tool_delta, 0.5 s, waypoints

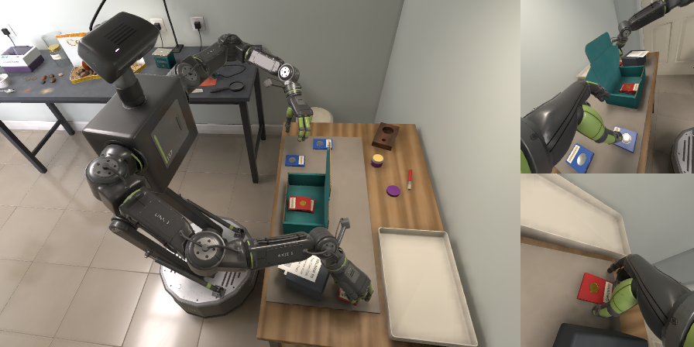R 181 929 323, -2 100 -1, 81 1 -58, 53, tips 15 0 125, 15 93 126, 6 44 74, -10 40 66, -21 39 60. L 55 804 863, -17 91 -38, -52 24 82, 76, tips 15 -1 125, 24 -92 126, 6 -92 125, -10 -40 66, -21 -39 60. Base. Camera 1764, -7 76 64, 100 9 0

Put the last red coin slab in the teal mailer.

R503498519t500500500i500500500m500500499r500500499l501500499 L500500500500500500501t500500500i500500500m500500500r500500500l501500500 B500500500
